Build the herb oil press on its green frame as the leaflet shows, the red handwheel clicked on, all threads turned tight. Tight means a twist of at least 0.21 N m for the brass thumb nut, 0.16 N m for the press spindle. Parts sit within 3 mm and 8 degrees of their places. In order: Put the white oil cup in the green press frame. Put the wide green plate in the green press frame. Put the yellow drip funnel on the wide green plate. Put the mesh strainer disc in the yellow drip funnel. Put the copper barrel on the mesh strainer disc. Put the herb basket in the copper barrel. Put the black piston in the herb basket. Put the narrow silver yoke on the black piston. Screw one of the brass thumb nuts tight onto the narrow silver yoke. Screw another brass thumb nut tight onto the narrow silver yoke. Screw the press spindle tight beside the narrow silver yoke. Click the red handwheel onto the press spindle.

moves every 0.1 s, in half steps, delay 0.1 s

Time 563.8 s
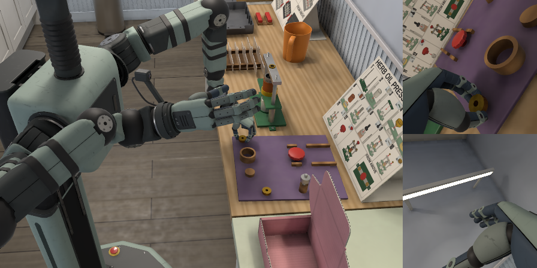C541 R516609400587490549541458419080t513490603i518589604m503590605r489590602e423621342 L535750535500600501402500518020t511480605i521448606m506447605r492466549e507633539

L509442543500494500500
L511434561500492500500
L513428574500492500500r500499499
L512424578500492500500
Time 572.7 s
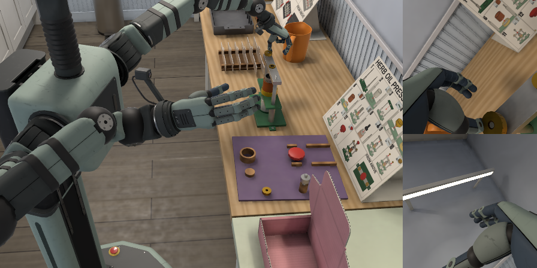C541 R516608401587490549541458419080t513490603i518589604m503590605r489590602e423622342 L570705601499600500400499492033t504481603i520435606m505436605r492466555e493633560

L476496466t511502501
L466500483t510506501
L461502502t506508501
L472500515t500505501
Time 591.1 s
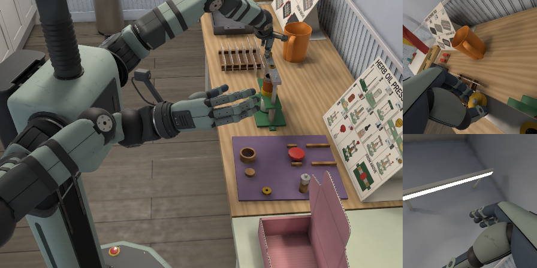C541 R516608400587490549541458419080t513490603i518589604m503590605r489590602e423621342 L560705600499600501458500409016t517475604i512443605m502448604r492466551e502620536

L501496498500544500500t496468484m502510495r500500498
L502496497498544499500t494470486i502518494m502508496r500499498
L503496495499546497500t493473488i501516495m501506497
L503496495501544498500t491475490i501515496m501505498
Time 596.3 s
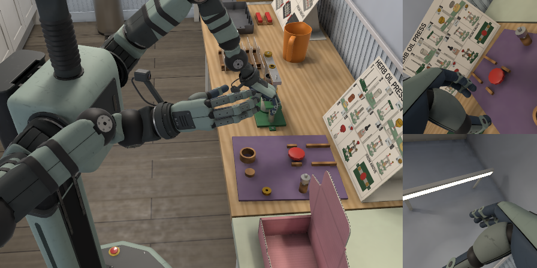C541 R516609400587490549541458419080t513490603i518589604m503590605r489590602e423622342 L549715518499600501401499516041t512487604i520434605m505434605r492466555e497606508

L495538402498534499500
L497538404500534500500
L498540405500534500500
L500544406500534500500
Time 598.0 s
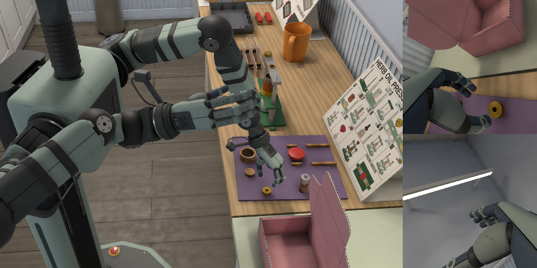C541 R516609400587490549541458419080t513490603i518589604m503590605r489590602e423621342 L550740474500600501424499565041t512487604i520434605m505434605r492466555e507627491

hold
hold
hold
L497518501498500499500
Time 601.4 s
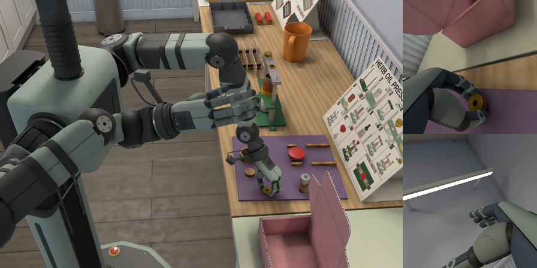C541 R516609400587490549541458419080t513490603i518589604m503590605r489590602e423622342 L550753474500600500424500565020t512478604i520446606m505445605r492466550e511638492

L504452528m500507497
L505448553500498500500t502483495r500499498
L509444576
L510442589500498500500
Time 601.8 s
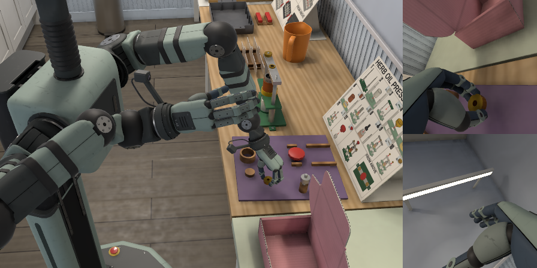C541 R516609400587490549541458419080t513490603i518589604m503590605r489590602e423621342 L551743482500600500423500564020t512478604i521446606m506445605r492465548e510629498

L513440593t502487497i498508498m499506498r499499499
L512440595500498500500
L513442593500496500500e489472552
L514442594r500499500e487474551
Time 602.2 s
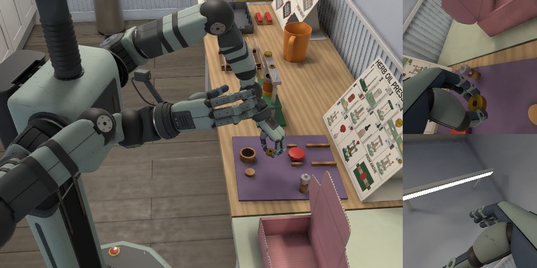C541 R516609400587490549541458419080t513490603i518589604m503590605r489590602e423622342 L554730502500600501422500563020t512478604i520446606m505445605r491464547e508621510

L514444594500498500500e487478555
L513444596
L513444593500496500500
L513444593
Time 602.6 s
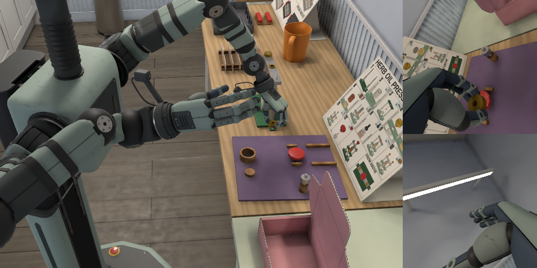C541 R516609400587490549541458419080t513490603i518589604m503590605r489590602e423621342 L557718522500600501421500562020t513478604i520446606m505445605r491464547e504616523

L514444594500498500500
L514446594500498500500
L513446596500496500500
L512448595
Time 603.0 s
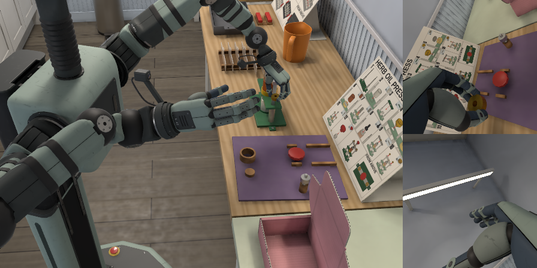C541 R516609400587490549541458419080t513490603i518589604m503590605r489590602e423622342 L561706542500600500420500560020t513478604i520446606m505445605r491464547e499615536

L510454589500498500500
L511464577500498500500
L508484552
L503504525501498498500
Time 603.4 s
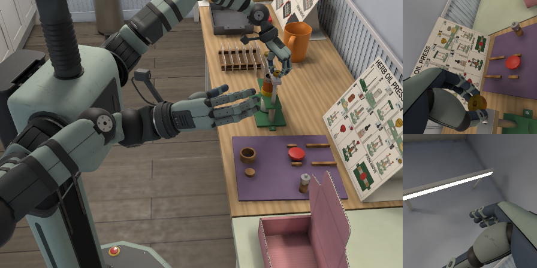C541 R516609401587490549541458419080t513490603i518589604m503590605r489590602e423622342 L564698561500600500419500558020t513478604i520446606m505445605r491464547e496619547

L499508509
hold
hold
L497498498
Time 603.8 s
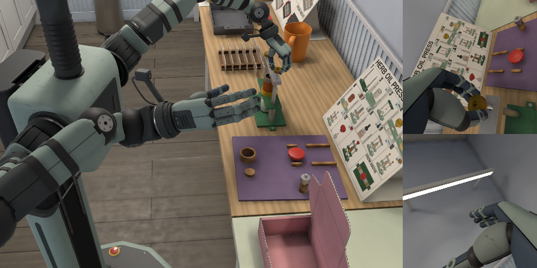C541 R516609400587490549541458419080t513490603i518589604m503590605r489590602e423622342 L564699563500600500418500558020t513478604i520446606m505445605r491464547e496620548

hold
hold
L496498495
hold
L496498495
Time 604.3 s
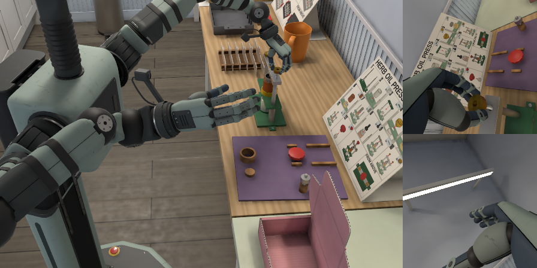C541 R516609400587490549541458419080t513490603i518589604m503590605r489590602e423621342 L564700563500600500418500558020t513478604i520446606m505445605r491464547e496620548

hold
hold
hold
L497498501499500502500
L496500502498500503500
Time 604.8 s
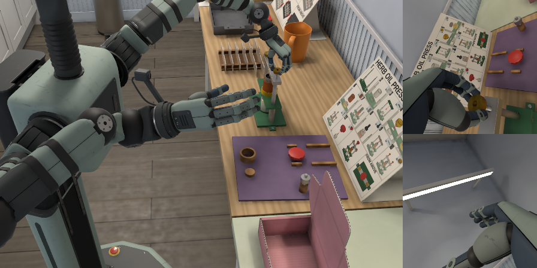C541 R516609400587490549541458419080t513490603i518589604m503590605r489590602e423621342 L564700562500600500418500558020t513478604i520446606m505445605r491464547e496620548

L494504501496500502500
L496504500
L498502499499500502500
L497504498
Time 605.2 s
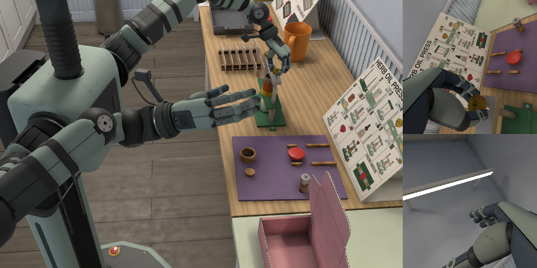C541 R516609400587490549541458419080t513490603i518589604m503590605r489590602e423621342 L563701563498600498418500558020t513478604i520446606m505445605r491464547e496622549

L497504498
L497504498
L498504499
L497504501
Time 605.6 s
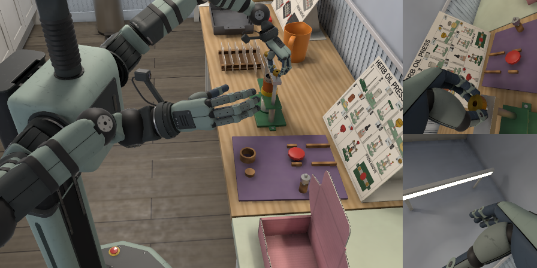C541 R516609400587490549541458419080t513490603i518589604m503590605r489590602e423621342 L563702562497600498418499558020t513478604i520446606m505445605r491464547e496622549

L497504501
L497504498
L497506498
L497506498
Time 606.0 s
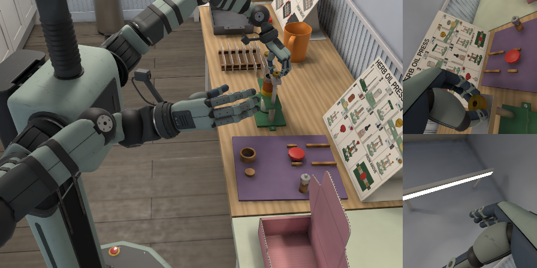C541 R516609400587490549541458419080t513490603i518589604m503590605r489590602e423621342 L563703563498600498418499558020t513478604i520446606m505445605r491464547e497623549

hold
L497500501
Li499508497m500505498
Lt501486496i499509497
L497498501t501484496m500506498
Li498509497
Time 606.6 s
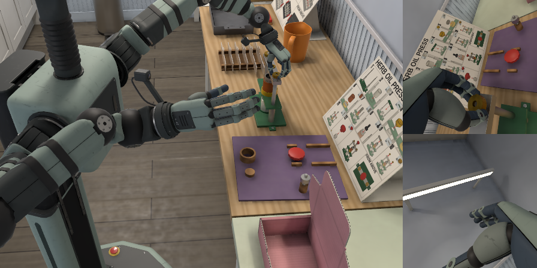C541 R516609400587490549541458419080t513490603i518589604m503590605r489590602e423621342 L563704563498600498418499558020t513478604i520446606m505445605r491464547e497624550

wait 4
L497498501502500497500t501491498i499506499m500504499
L498498499505500496500t500499500i500501500m500501500
L505500496t500501500i500499500m500499500
L513502491501500498500
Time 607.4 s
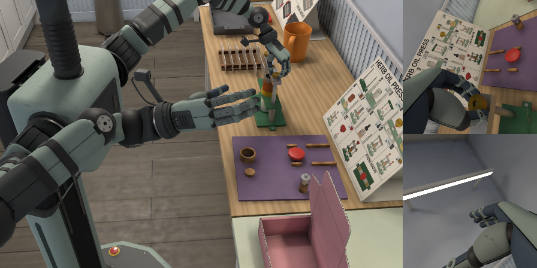C541 R516609400587490549541458419080t513490603i518589604m503590605r489590602e423621342 L563704562499600500418499558022t513479605i520446606m505445605r491464547e497623548

L520502498t500499500i500498500m500498500
L527500505t499498499i500498500m500498500
L531500500t499498499i500495500m500495500
L531500489t499500499i500491500m500492500r500501504
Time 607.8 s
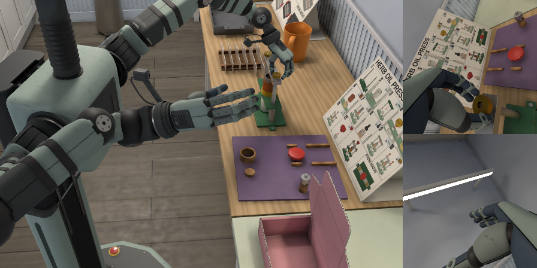C541 R516608401587490549541458419080t513490603i518589604m503590605r489590602e423622342 L568704563499600500418499558031t513487605i520444606m505443605r491464547e498627550

L522498476t500499499r500503505
L511496467m500496500r500502506
L494494464t503496499r500501505
L481494467t506495500r500500504
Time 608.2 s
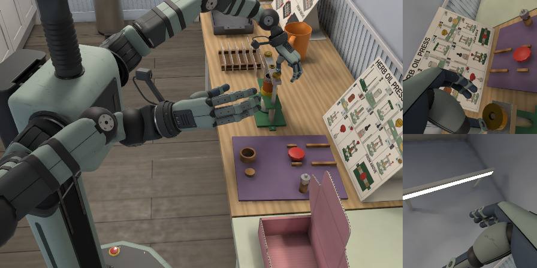C541 R517609401587490549541458419080t513490603i518589604m503590605r489590602e423622342 L572705559500600501418499558041t506489604i520435606m505435605r491466552e500626547

L470496476t510497501
L462498488t512502501
L461500506t511507502
L469502523t507509501
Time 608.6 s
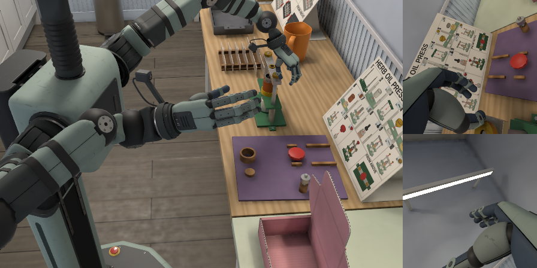C541 R516609399587490549541458419080t513490603i518589604m503590605r489590602e423621342 L568704555500600501419500558031t514479603i520435606m505435605r491466555e499621544

L485502531t501508501
L503500530t496502500
L514500523t495500500
L522498514t494498500
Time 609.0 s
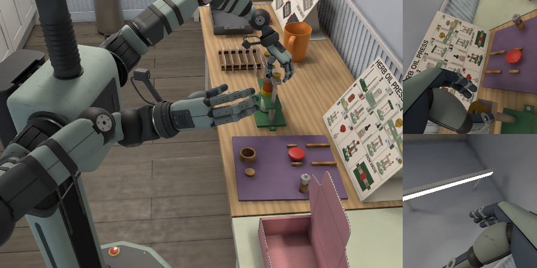C541 R516608401587490549541458419080t513490603i518589604m503590605r489590602e423621342 L566705562500600500418500558040t517488604i520435606m505435605r491466555e498624549

L525498501
L526496488t497495500
L519498477
L507498469t501495500
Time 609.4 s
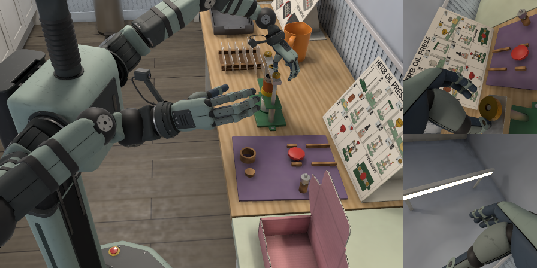C541 R516609401587490549541458419080t513490603i518589604m503590605r489590602e423621342 L571705562500600500418500558040t510488604i520435606m505435605r491466555e499628549

L494496468t503496500
L482496468t506496500
L470498476t509498501
L461498490t509502501
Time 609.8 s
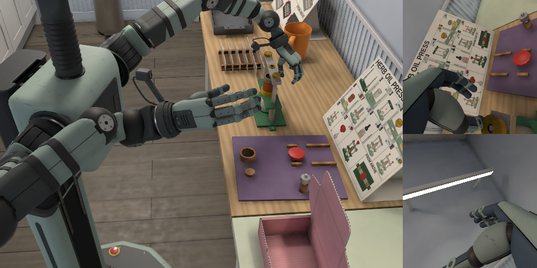C541 R517609400587490549541458419080t513490603i518589604m503590605r489590602e423622342 L571705556500600500419500558032t507480603i520435606m505435605r491466555e500623545

L463500510t508506501
L471502524t505508501
L485502531t501508501
L500502531t498507501
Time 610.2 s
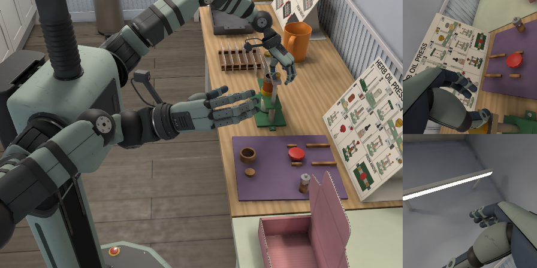C541 R516608400587490549541458419080t513490603i518589604m503590605r489590602e423621342 L565705558500600500418500558035t518483604i520435606m505435605r491466555e498622546

L514500523t497505500
L521498515t495502500
L525498501t496499500
L525496490t496496500
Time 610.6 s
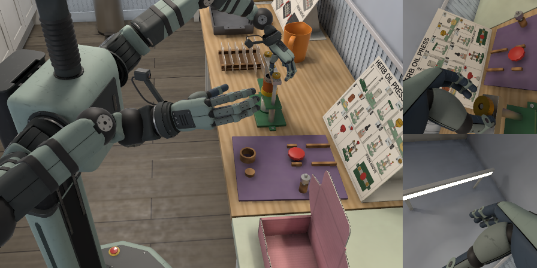C541 R516609401587490549541458419080t513490603i518589604m503590605r489590602e423621342 L568705563500600500418500558043t515491605i520435606m505435605r491466555e498627550

L518498478t498495499
L509498470t500493499
L496496465t502491499
L483496466t506491500
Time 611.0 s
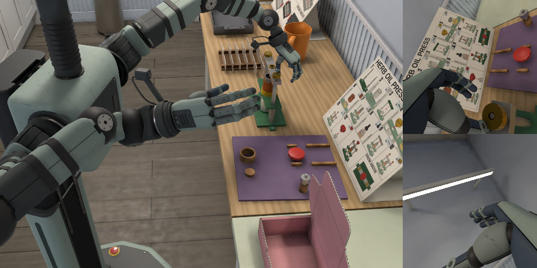C541 R516609401587490549541458419080t513490603i518589604m503590605r489590602e423622342 L572705560500600500418500558043t506491604i520435606m505435605r491466555e500627547

L469496474t510493501
L461498487t513498501
L461500506t511504502
L469502523t507507501
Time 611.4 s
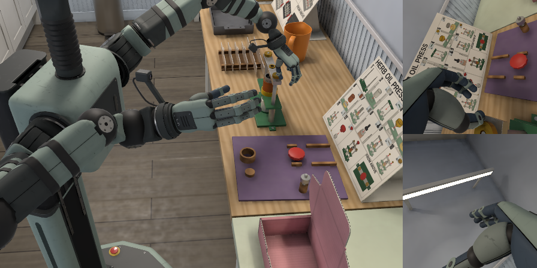C541 R516609399587490549541458419080t513490603i518589604m503590605r489590602e423622342 L568705555500600500419500558030t514478603i520435606m505435605r491466555e499621544

L485502531t502507501
L500502531t499506500
L514500523t497505500
L524498515t495502500
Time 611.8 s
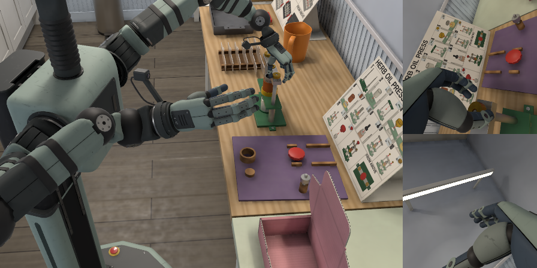C541 R516608401587490549541458419080t513490603i518589604m503590605r489590602e423621342 L565705561500600500418500558039t519487604i520435606m505435605r491466555e498624549

L527496503t495499500
L525496490t494496500
L519498477t495493500
L511498467t498491500
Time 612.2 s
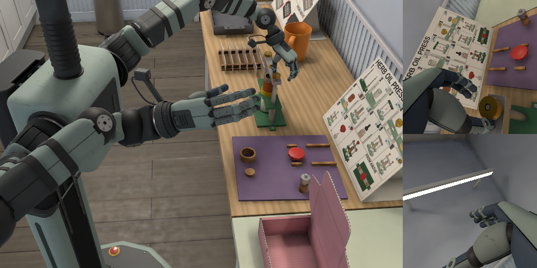C541 R516608401587490549541458419080t513490603i518589604m503590605r489590602e423621342 L571705562499600500418499558045t511493604i520435606m505435605r491466555e499628549

L499496464t501490500
L485496464t506490500
L469496474t510493500
L460498489t512499501
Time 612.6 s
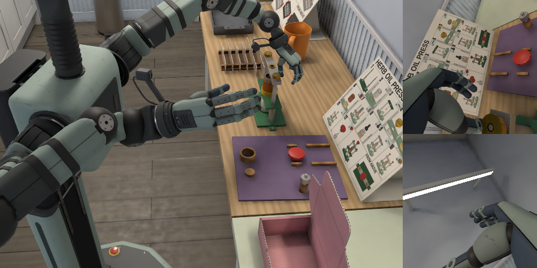C541 R517609400587490549541458419080t513490603i518589604m503590605r489590602e423622342 L571705556500600500419500558032t505480603i520435606m505435605r491466555e500623545

L462500507t510504501
L472502522t506507501
L485502531t502508501
L499502532t499507501
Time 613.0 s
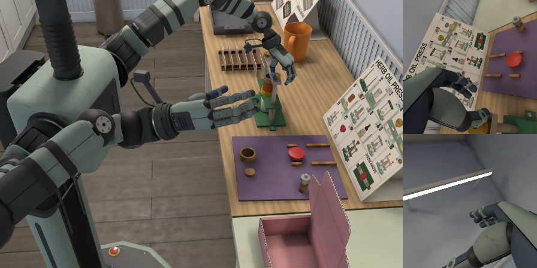C541 R516608400587490549541458419080t513490603i518589604m503590605r489590602e423621342 L565705558500600500418500558033t518481604i520435606m505435605r491466555e498622546

L513500525t496506501
L524498515t494503500
L528498501t494500500
L525496490t494496500
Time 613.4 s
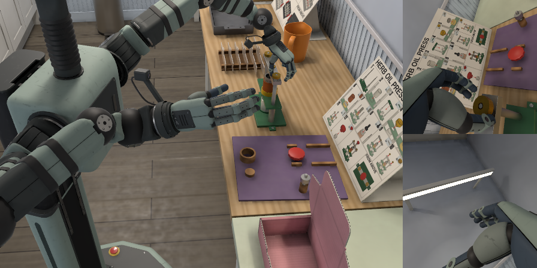C541 R516609401587490549541458419080t513490603i518589604m503590605r489590602e423621342 L568705563500600500418499558044t516492605i520435606m505435605r491466555e498627550

L517496477t497495500
L508496468t499493500
L496496465t503493500
L482496468t506494500
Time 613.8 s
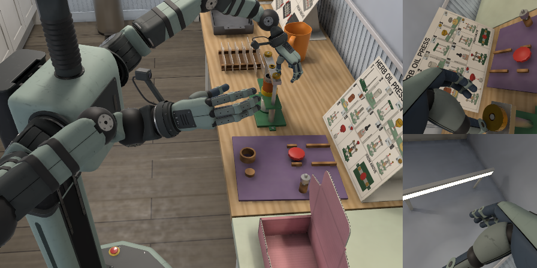C541 R516609401587490549541458419080t513490603i518589604m503590605r489590602e423622342 L572705559500600500418500558041t505489604i520435606m505435605r491466555e500627547

L469498478t509496500
L461500490t511501500
L462502507t509505501
L469502523t506508501
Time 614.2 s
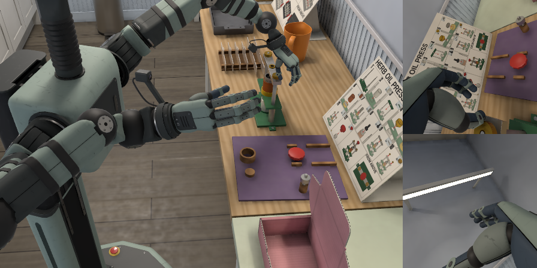C541 R516609400587490549541458419080t513490603i518589604m503590605r489590602e423621342 L568705555500600500419500558030t514478603i520435606m505435605r491466555e499621544

L478500536t502507501
L485500540t499506500
L492500524t497503500
Lt496500500
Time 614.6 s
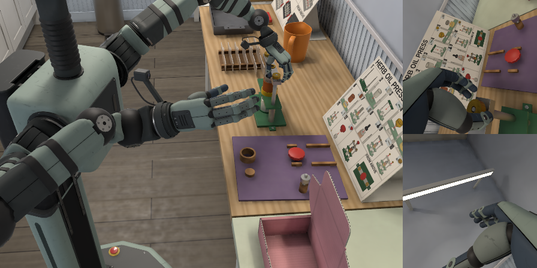C541 R516608401587490549541458419080t513490603i518589604m503590605r489590602e423621342 L563705562500600500418500558038t517487604i520435606m505435605r491466555e497623549

L497496498t496499500
hold
hold
hold
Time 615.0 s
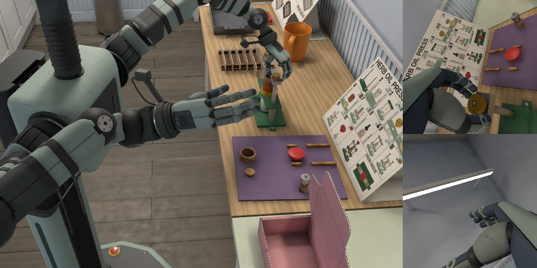C541 R516609400587490549541458419080t513490603i518589604m503590605r489590602e423621342 L563705563500600500418500558038t513486604i520435606m505435605r491466555e497623549

L503498495
L513496491
L520496498
L523498505
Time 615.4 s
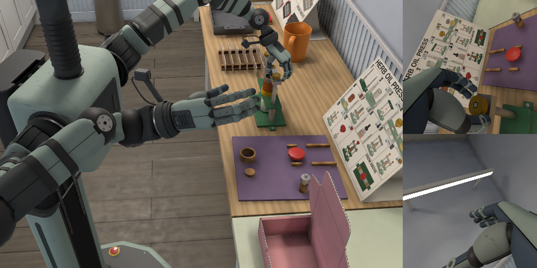C541 R516609400587490549541458419080t513490603i518589604m503590605r489590602e423621342 L565705562500600500418500558039t513487604i520435606m505435605r491466555e498624549

L526498500
L527498491t500496500
L518498478
L510498469t502493500
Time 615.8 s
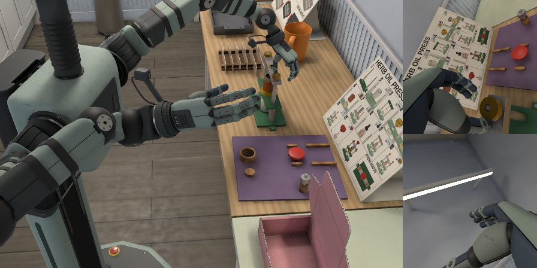C541 R516608401587490549541458419080t513490603i518589604m503590605r489590602e423621342 L571705562500600500418500558042t510490604i520435606m505435605r491466555e499628549

L496496465t504493500
L481496467t507493500
L467498477t510497501
L462498493t509502501
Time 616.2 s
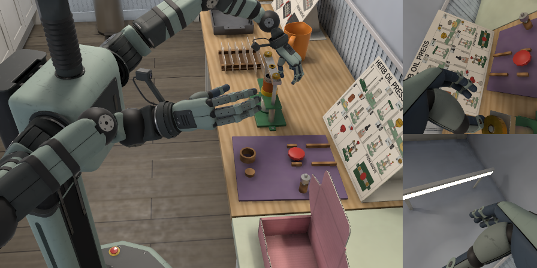C541 R517609400587490549541458419080t513490603i518589604m503590605r489590602e423622342 L571705556500600500419500558031t509479603i520435606m505435605r491466555e500623545

L464500508t507505501
L473502521t503506501
L488502528t499506500
L500500531t497504500
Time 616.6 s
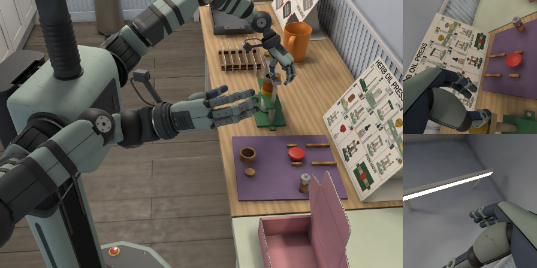C541 R516608400587490549541458419080t513490603i518589604m503590605r489590602e423621342 L565705558500600500418500558035t518483605i520435606m505435605r491466555e498622546

L513498525t495503500
L521496515t494500500
L527496503t494498500
L527498491t497497500
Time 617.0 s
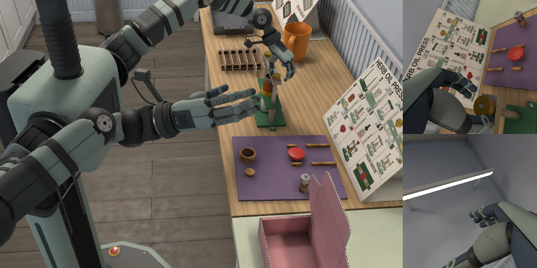C541 R516609401587490549541458419080t513490603i518589604m503590605r489590602e423621342 L568705563500600500418500558041t513489605i520435606m505435605r491466555e498627550

L519498477t499495499
L507498469
L493496465t503495500
L482496468t506495500
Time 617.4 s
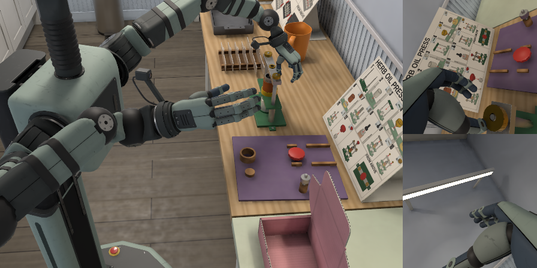C541 R516609401587490549541458419080t513490603i518589604m503590605r489590602e423622342 L572705559500600500418500558039t506487604i520435606m505435605r491466555e500626547

L469496478t509498501
L461498490t511502501
L464500508t509506501
L472502522t506508501
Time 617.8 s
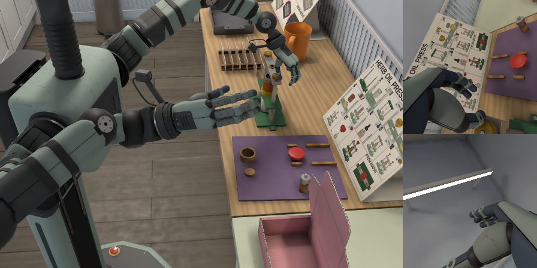C541 R516609400587490549541458419080t513490603i518589604m503590605r489590602e423621342 L567705555500600500419500558031t514479604i520435606m505435605r491466555e499621545

L486500529t502507501
L499500532t499506501
L513500525t497503500
L521498515t495500500
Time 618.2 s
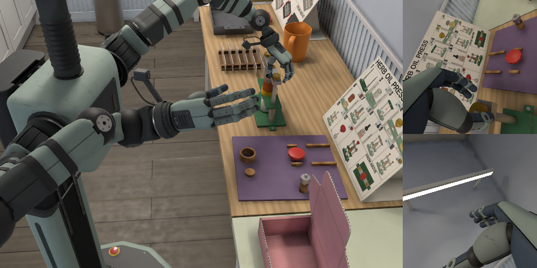C541 R516608401587490549541458419080t513490603i518589604m503590605r489590602e423621342 L565705562500600500418500558040t518488605i520435606m505435605r491466555e498624549

L525498501t495498500
L526496488t496496500
L519498477t498495500
L508498468t500493500
